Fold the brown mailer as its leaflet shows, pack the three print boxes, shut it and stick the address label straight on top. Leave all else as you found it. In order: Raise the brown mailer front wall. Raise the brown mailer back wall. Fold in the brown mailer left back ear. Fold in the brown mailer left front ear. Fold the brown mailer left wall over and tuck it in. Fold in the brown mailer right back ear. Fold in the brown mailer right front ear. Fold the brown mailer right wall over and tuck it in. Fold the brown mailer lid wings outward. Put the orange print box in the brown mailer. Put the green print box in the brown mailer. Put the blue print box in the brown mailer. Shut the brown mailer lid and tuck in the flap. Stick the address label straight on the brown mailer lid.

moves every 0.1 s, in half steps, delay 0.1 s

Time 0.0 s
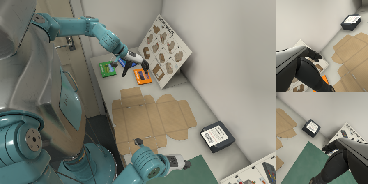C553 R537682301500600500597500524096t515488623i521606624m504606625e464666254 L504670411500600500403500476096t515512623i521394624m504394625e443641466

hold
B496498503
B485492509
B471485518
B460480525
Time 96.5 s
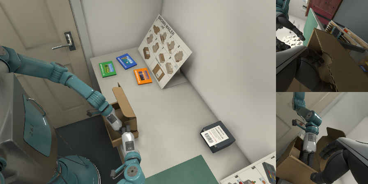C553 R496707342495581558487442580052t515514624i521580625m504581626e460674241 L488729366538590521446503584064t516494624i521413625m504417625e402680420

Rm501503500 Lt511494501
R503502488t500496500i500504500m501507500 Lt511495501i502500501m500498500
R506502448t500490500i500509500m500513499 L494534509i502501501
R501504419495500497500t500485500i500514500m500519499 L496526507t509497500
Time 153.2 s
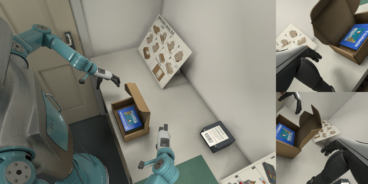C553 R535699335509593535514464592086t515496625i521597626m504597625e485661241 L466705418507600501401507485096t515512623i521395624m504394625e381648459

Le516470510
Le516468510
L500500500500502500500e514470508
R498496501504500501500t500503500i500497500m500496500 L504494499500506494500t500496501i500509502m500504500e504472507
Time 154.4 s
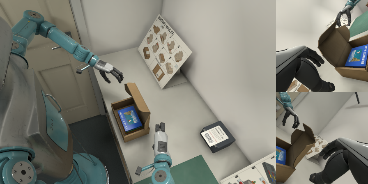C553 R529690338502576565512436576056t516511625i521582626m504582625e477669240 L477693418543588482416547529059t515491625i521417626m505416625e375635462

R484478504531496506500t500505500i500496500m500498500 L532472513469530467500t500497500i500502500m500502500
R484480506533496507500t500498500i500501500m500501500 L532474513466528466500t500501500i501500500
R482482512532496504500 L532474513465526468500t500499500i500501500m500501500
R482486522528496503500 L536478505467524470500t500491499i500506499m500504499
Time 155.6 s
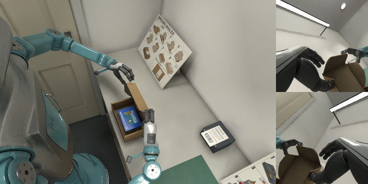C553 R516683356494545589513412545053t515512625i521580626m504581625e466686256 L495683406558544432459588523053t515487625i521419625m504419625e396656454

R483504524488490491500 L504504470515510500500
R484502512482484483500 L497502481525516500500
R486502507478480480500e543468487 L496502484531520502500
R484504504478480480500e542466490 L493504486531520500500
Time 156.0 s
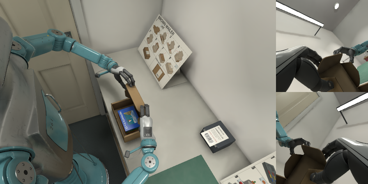C553 R513684360491552585504415552053t515512625i521581626m504581625e470684256 L496684400554551433461586534053t515487625i521419625m504419625e399654455

R481508503481480478500t500501500e533472494 L488508484530520498500
R473514499485478477500 L479514484524522494500t501500499
R461526490497478481500 L465524482516522488500
R455536482509478484500 L455536482507522483500
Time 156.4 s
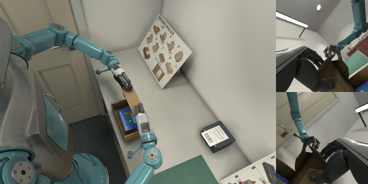C553 R508686360489564576482424562053t515512625i521581626m504581625e477678254 L493686397545564438469577556053t515487624i521419625m504419625e402648456

R454544477518480488500 L452544485495518480500
R463548478522484494500 L457548491487516480500
R470552480525484498500 L464552495482516481500t500499501
R477550484525486500500 L472548497484514483500m500502500
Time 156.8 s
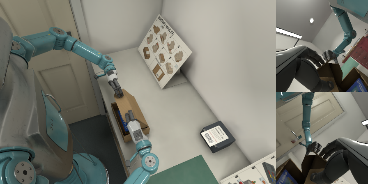C553 R498695355482555581466419548055t514513624i521581626m504583626e469685256 L482696394545555429491581557055t515488624i521419625m504417625e401657453

R488530491m500496500 L486528498490508489500
Rt501501499m500495499 L498510501m499501500
R502502501500500500500t501502500i500499500m500498500 Lt501496500i500503500m499502500
Rt501506500i500496500m500498499 Lt501493499i500505499m500503499
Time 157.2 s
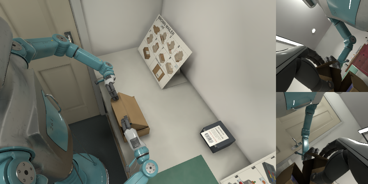C553 R496700354478548585464415539055t514513624i521581626m504585626e467686258 L479700393545547424499585553055t515487624i521419625m504415626e402661450

Rt501507500m500497499 Lm500504499
Ri500496500m500495499 Li500504500
R500500500 L500500500t500497500i500502500
Rt500503500 Lt500499500i500500501
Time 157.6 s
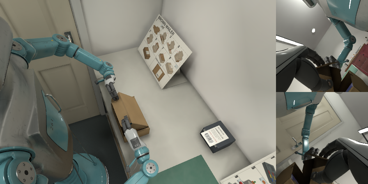C553 R496700354478548585464415539051t515516624i521578626m504585625e467686259 L479700393544548424499585553049t515483624i521423625m504415625e402661450

Rt500502500m500496500
R500502500t500501500i500500499m500498500 L499500504m500502500
R497508497502500494500i500500499m500499500 L493492519t500499500i500500499m500501500
R495514497505500489500t500499500i500501500m500501500 L489478534501496504500t500501500m500499500
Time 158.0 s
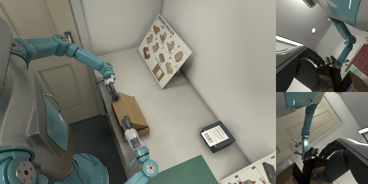C553 R496700354478548585464415539050t515516624i521577625m504585626e467686258 L479700394544548424499585553049t515484624i521422626m504416625e402660451

R494512498t500498500i500501501m500501500 L498454524507476520500i500499500m500498500
Rt500497500i500501501m500501500 L510436503513456537500t500504500i500495500m500497500
Ri500501500 L516432488517444546500t500504500m500499500
L516442479520440549500i500497500m500502500
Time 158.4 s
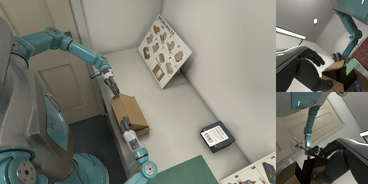C553 R495702353481547586460416537054t514515624i521580626m504588626e466687258 L479690398549561438472579555054t515486624i521420625m504414625e389648459

L515462469518440548500t500502500m500503500
Rt501499500 L513482458517442546500m500503500
Ri500499500 L515498452517442546500e566468501
Rt501499500 L517510453517442546500e597490487
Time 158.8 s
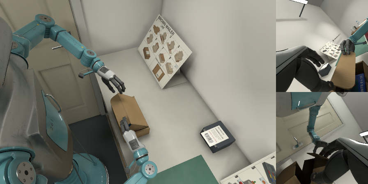C553 R495702353481547586460416537056t514514624i521581626m504588626e466687258 L483685391544584468427554541055t515488624i521418625m504417625e393637461

Rt501499500 L515522452518442548500
Rm500500499 L519526453520440549500
L517530459519446546500
Ri500498500 L514532477515462535500
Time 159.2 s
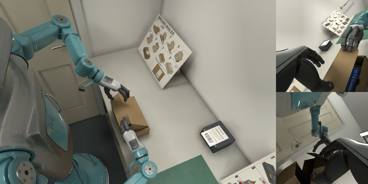C553 R495702353481547586460416537056t515513624i521581626m504588625e466687258 L485689383523597490404524513055t515488624i521418625m504417625e414638455

R503494495498500501500 L510530494508478523500
R513478483496500507500
R535472486483504508500m500499500e530474479 L503504503501498502500
R562486515458510501500m500498500e562456492 L502502501
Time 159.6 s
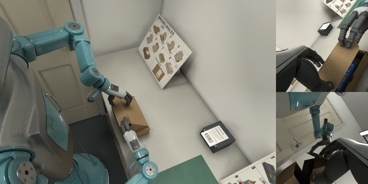C553 R496700351480548585461416538057t515512624i521581626m504588625e467686257 L486694380505600500400505495055t515488624i521418625m504417625e428639446

R580500542438514494500t500499500i500503500m500496501
R590506557430516490500m500496501
R590510565429518487500i498500500m500496500
R587512571429518487500i497498500m500498500 Li501505500
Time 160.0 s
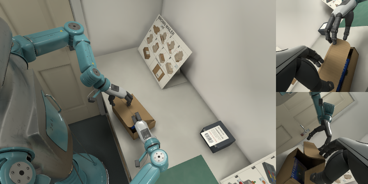C553 R511699357487577563463438569058t515512624i523585625m504585626e482675259 L486694381505600500400505495058t515488624i520414625m504417625e428639446

R566520578435516487500i498498500 L500500500i501502500
R529530586448508484500i500499500
R492544593461502483500
R472552596471500486500
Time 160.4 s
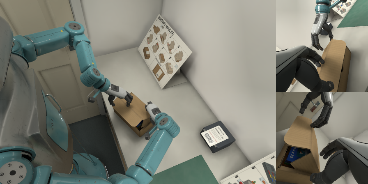C553 R524706374501598520467482593056t515512624i520583625m504583625e495660287 L486694381505600500400505495056t515488624i522418625m504417625e428639446

R462552589476498487500 L498502499501500498500
R449556573484496491500t501503500 L496506501500500494500i499500500
R452554549488498493500t501510500i501494500m500498499e478504552 L499518504500500485500e491514504
R467550522t501522499i502490500m500495499 L512532507499500479500
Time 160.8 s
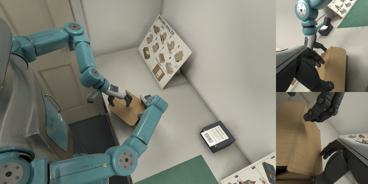C553 R519712389508599508466495594067t515502624i519585625m504583625e492658302 L486695380507600500400507496055t515488624i522418625m504417625e428640446

R480546505490496499500t502534497i503482499m500492498 L524542513500500477500
Rt503544493i503474498m500490498 L523548516501500480500
L510546511502500478500
Rt502540494i503476498m500497500 L493540504500500469500
